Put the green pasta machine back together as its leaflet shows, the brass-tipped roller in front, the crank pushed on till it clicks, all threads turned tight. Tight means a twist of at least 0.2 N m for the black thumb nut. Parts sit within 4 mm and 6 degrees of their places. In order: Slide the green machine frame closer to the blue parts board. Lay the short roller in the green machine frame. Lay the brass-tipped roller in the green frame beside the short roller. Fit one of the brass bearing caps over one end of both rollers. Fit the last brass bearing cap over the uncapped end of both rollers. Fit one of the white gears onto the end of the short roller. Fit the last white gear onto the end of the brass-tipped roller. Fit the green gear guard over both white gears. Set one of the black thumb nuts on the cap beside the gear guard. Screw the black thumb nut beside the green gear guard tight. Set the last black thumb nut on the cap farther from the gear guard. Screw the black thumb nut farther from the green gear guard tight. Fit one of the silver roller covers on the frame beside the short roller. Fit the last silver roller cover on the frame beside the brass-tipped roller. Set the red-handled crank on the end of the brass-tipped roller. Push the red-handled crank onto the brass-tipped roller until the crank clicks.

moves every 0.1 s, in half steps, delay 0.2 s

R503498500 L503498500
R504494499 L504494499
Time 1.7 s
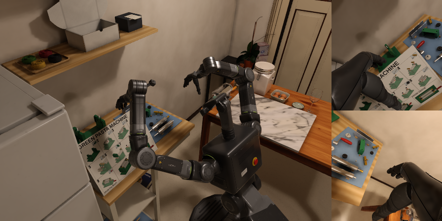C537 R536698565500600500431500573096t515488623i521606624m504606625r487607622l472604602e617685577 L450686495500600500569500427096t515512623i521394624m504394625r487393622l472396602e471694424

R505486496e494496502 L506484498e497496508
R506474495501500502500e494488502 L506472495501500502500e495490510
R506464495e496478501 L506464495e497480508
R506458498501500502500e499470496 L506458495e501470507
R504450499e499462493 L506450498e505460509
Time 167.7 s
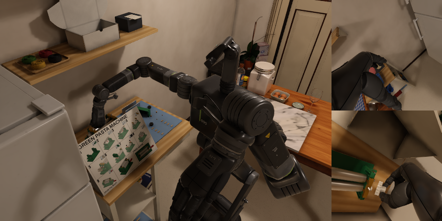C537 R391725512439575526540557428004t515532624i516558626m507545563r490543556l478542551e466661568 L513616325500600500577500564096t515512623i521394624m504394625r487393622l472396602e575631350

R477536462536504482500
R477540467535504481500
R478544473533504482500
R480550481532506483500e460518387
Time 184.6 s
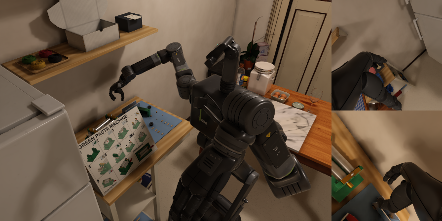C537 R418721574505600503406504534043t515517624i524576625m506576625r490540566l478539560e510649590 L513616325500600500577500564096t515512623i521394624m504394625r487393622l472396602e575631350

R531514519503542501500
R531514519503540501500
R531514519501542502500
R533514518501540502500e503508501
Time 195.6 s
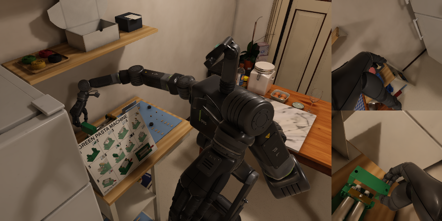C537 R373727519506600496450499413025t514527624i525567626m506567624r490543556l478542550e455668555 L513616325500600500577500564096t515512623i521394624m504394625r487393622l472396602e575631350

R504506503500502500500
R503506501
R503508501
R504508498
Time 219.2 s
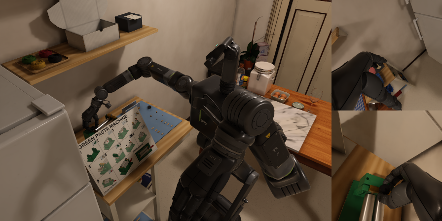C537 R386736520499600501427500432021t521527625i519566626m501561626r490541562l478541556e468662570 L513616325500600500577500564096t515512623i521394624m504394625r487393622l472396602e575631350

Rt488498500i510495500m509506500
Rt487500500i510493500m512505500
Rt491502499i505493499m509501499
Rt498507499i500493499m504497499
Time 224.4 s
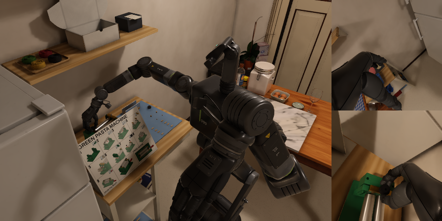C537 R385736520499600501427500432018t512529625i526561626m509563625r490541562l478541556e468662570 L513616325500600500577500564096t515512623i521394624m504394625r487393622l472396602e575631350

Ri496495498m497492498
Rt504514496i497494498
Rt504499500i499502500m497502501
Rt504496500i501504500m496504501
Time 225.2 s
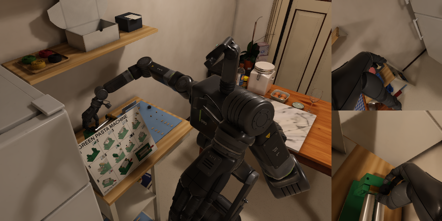C537 R386736520499600501427500432025t522525625i521568626m500563625r490541562l478541556e468662570 L513616325500600500577500564096t515512623i521394624m504394625r487393622l472396602e575631350

Rt490502500i507493500m510502500
Rt496506499i501493499m505498499
Rt502512498i496492499m500493499
Rt504514497i494492498m498491498
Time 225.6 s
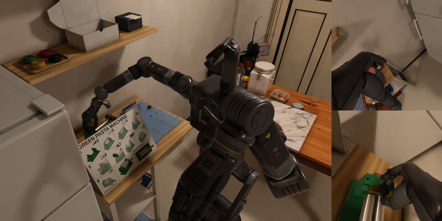C537 R385736520499600501427500432024t508525625i532561626m512569625r490541562l478541556e468662570 L513616325500600500577500564096t515512623i521394624m504394625r487393622l472396602e575631350

Rt506512498i496495499m498492498
Rt507511498i496496498
Rt508511498i496496498m498493498
Rt508512497i495497498m496493498
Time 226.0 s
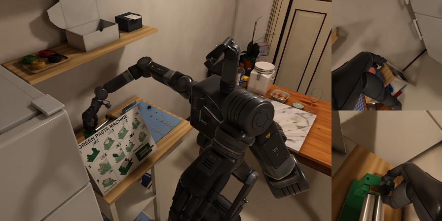C537 R386736520499600501427500432017t508529624i529558626m512564625r490541562l478541556e468662570 L513616325500600500577500564096t515512623i521394624m504394625r487393622l472396602e575631350

Rt508512497i495497498m495493498
Rt508512497i494496498m495492498
Rt507513496i494496498m496492498
Rt506513496i495495498m497492498
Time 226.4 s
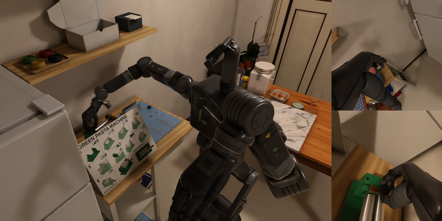C537 R385736520499600501427500432018t513529625i525562626m508563625r490541562l478541556e468662570 L513616325500600500577500564096t515512623i521394624m504394625r487393622l472396602e575631350

Rt505513496i496494498m498492498
Rt504500500i498501500m497500500
Rt503497500i500503500m496503500
Rt502496500i502504500m496505500
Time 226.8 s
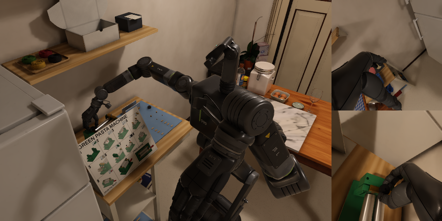C537 R385736520499600501427500432017t520529624i519565626m503559625r490541562l478541556e468662570 L513616325500600500577500564096t515512623i521394624m504394625r487393622l472396602e575631350

Rt498496500i505501500m500505500
Rt492497500i509498500m506506500
Rt487499500i510494500m511506500
Rt488501500i509493500m511504500
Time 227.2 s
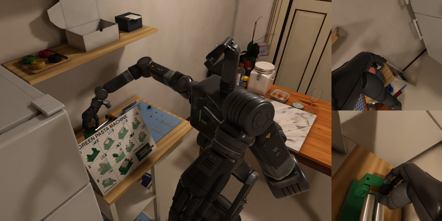C537 R386736520499600501427500432026t520525625i522568626m500564625r490541562l478541556e468662570 L513616325500600500577500564096t515512623i521394624m504394625r487393622l472396602e575631350

Rt494505500i503493500m507500500
Rt500510499i498492499m502495499
Rt504514498i494492498m499491499
Rt506512498m498491499
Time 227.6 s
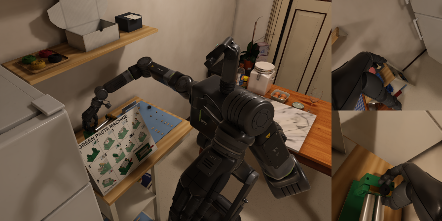C537 R385736520499600501427500432022t508527625i532560626m512568625r490541562l478541556e468662570 L513616325500600500577500564096t515512623i521394624m504394625r487393622l472396602e575631350

Rt507511498
Ri496496499m498493498
Rt508511497i495496498m497493497
Rt508512497i495497498m496493498
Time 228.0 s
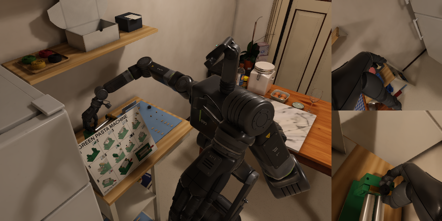C537 R385736520499600501427500432017t509529625i529558626m512564625r490541562l478541556e468662570 L513616325500600500577500564096t515512623i521394624m504394625r487393622l472396602e575631350

Rt508512497i494496498m495493498
Rt508513496i494496498m495492498
Rt507513496i495495498m496492498
Ri496494498m497492498
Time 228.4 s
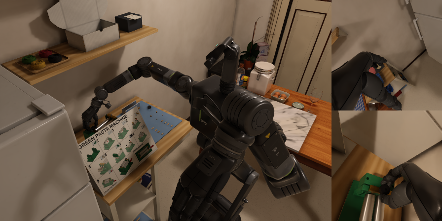C537 R385736520499600501427500432018t514529625i524562626m507562625r490541562l478541556e468662570 L513616325500600500577500564096t515512623i521394624m504394625r487393622l472396602e575631350

Rt504501499i498500499m497499500
Rt503498500i499502499m497502500
Rt503497500i501504500m496504500
Rt501497500i503503500m499505500
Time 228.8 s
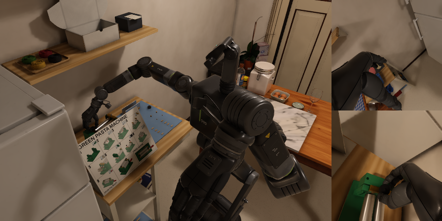C537 R385736520499600501427500432019t520528624i519565626m502559625r490541562l478541556e468662570 L513616325500600500577500564096t515512623i521394624m504394625r487393622l472396602e575631350

Rt495497500i507499500m504506500
Rt489498500i510495500m510506500
Rt486500500i510492500m512505500
Rt491502500i506493500m508502500
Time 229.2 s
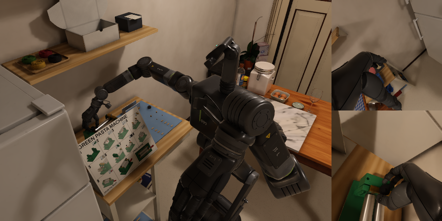C537 R386736520499600501427500432027t519525624i525567626m503566625r490541562l478541556e468662570 L513616325500600500577500564096t515512623i521394624m504394625r487393622l472396602e575631350

Rt497507499i500493499m503497499
Rt503513498i495492499m499492499
Rt504514498i494492499m498491499
Rt506511498i495495499m498493499
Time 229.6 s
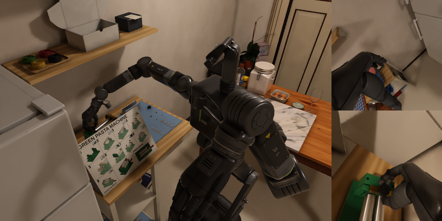C537 R385736520499600501427500432019t508528624i531558626m512567625r490541562l478541556e468662570 L513616325500600500577500564096t515512623i521394624m504394625r487393622l472396602e575631350

Rt507511498i496496498m498493498
Rt508511498i496497498m498493498
Rt508511497i495497498m497493498
Rt508512497i494497498m495493498
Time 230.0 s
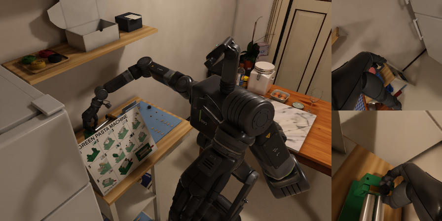C537 R385736520499600501427500432017t510529625i528559626m511564625r490541562l478541556e468662570 L513616325500600500577500564096t515512623i521394624m504394625r487393622l472396602e575631350

Rt508512497i494496498m495492498
Rt507513497i494495498m496492498
Rt506513496i495495498m497492498
hold
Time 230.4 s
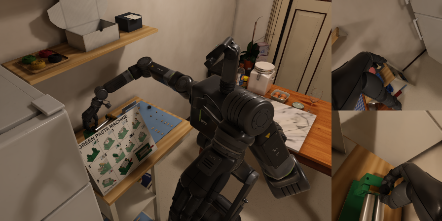C537 R385736520499600501427500432018t516529625i523563626m506561625r490541562l478541556e468662570 L513616325500600500577500564096t515512623i521394624m504394625r487393622l472396602e575631350

Rt503500499i499501499m497501500
Rt503496500i501504500m496504501
Rt502496500i502503500m497505500
Rt497496500i505501500m501506500
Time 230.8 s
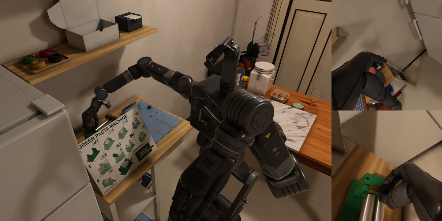C537 R385736520499600501427500432019t520528624i519566626m502560625r490541562l478541556e468662570 L513616325500600500577500564096t515512623i521394624m504394625r487393622l472396602e575631350

Rt491497500i509497500m507506500
Rt487499500i511493500m511506500
Rt489502500i508492500m511503500
Rt495506500i502493500m506499500
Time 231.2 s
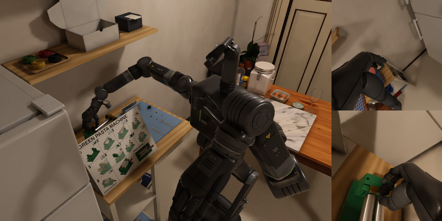C537 R386736520499600501427500432028t516524624i527566626m504567625r490541562l478541556e468662570 L513616324500600500577500564096t515512623i521394624m504394625r487393622l472396602e575631350

Rt501511499i497493499m501494499
Rt504514498i494492498m498491498
Rt506512498i495495498m498491498
Rt507511498
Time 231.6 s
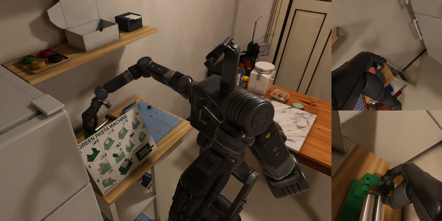C537 R386736520499600501427500432018t508529624i531558626m512566625r490541562l478541556e468662570 L513616325500600500577500564096t515512623i521394624m504394625r487393622l472396602e575631350

Ri496496498m498493498
Rt508511497i495496498m497493498
Rt508512497i495496498m495493498
Rt508512496i494496498m495492498
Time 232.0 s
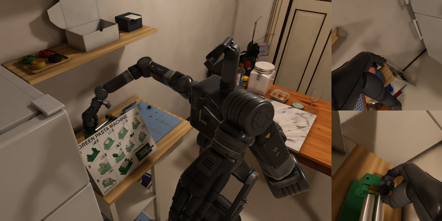C537 R385736520499600501427500432017t510529625i528560626m511564625r490541562l478541556e468662570 L513616325500600500577500564096t515512623i521394624m504394625r487393622l472396602e575631350

Rt508513496i494496498m495492498
Ri495495498m497492498
Rt505513497i496494498m498493498
Rt503501500i498500500m498500500
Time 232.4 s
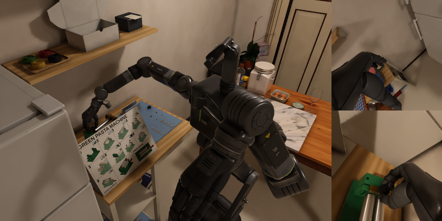C537 R385736520499600501427500432018t517529624i522564626m505561625r490541562l478541556e468662570 L513616325500600500577500564096t515512623i521394624m504394625r487393622l472396602e575631350

Rt503498500i500503500m496503500
Rt503497500i501504500m496504501
Rt500497500i504502500m499505501
R502498499t493497500i508499500m505506500
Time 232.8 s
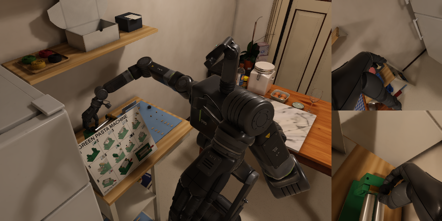C537 R385736520499600501427500432021t521527625i519566626m501561625r490541562l478541556e468662570 L513616325500600500577500564096t515512623i521394624m504394625r487393622l472396602e575631350

Rt488498500i510494500m510506500
Rt487500500i509492500m511504500
Rt492503500i504493500m508500500
Rt499509499i499493499m503496499
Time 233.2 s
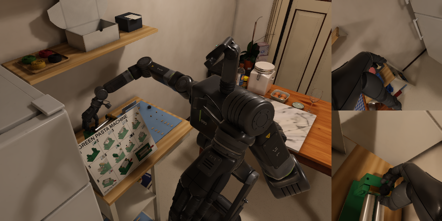C537 R385736520499600501427500432027t513524625i529564626m507568626r490541562l478541556e468662570 L513616325500600500577500564096t515512623i521394624m504394625r487393622l472396602e575631350

Rt503513498i495492498m499492498
Rt504514497i495493498m498492498
Rt507511498i496495499m498493499
Ri496496499
